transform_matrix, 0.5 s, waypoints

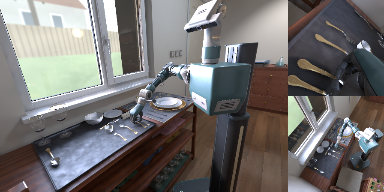R 400 -268 766, 6 4 -100, 81 59 7, 0, tips 17 36 107, 19 54 109, 6 43 75, -10 41 66, -22 39 59. Base. Camera 434 586 1245, -11 -95 -31, -99 13 -7
matrix: -0.589 0.806 0.057 0.400 0.808 0.588 0.037 -0.268 -0.004 0.068 -0.998 0.766; gripper: 0.000; thumb: 0.017 0.036 0.107; index: 0.019 0.054 0.109; middle: 0.006 0.043 0.075; ring: -0.010 0.041 0.066; little: -0.022 0.039 0.059
base: 0.000 0.000 0.000

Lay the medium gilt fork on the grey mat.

matrix: -0.589 0.806 0.057 0.400 0.808 0.588 0.037 -0.267 -0.004 0.068 -0.998 0.775; thumb: 0.018 0.041 0.104; index: 0.019 0.048 0.105; middle: 0.007 0.043 0.070; ring: -0.010 0.041 0.062; little: -0.021 0.039 0.056
